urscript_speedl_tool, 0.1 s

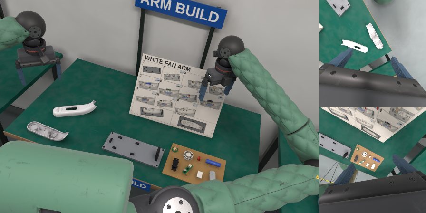R 302 667 787, 0 100 -1, 91 1 41, 110. L -347 657 768, -1 100 -1, -91 -1 -41, 110. Base. Camera 964, 9 69 72, 99 -13 0

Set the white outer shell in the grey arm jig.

speedl(in_tool([-0.002, -0.032, -0.019, 0.00, 0.00, 0.00]), a=5) # right
rq_move(0) # right
speedl(in_tool([0.002, 0.033, -0.002, 0.03, 0.00, 0.00]), a=5) # left
rq_move(0) # left
set_base([0.001, 0.191, -0.01])
